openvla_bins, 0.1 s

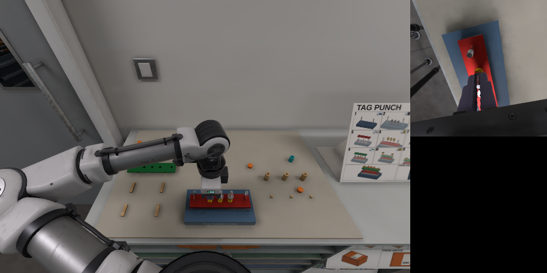R 15 172 511, 1 75 67, 1 -67 75, 7. Base. Head 0 42. Camera 1455, 0 -74 -67

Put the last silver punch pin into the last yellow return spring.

127 128 128 128 127 128 43 128 128 128 128 128
